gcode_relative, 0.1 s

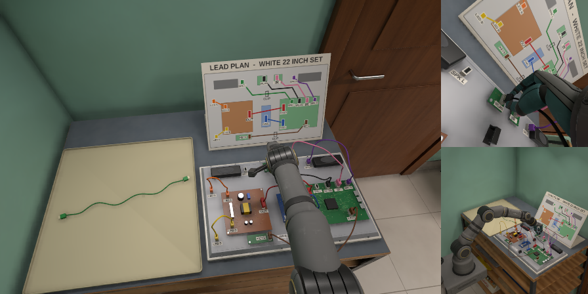R 656 -75 904, 3 -20 -98, 99 -12 6, 4, tips 10 29 103, 13 53 105, 5 38 53. Base. Camera 229 149 1601, 58 -7 -81, -12 -99 0

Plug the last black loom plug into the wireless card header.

G91 G1 X0.0 Y0.0 Z0.0 A0.0 B0.0 C0.0 S0.0
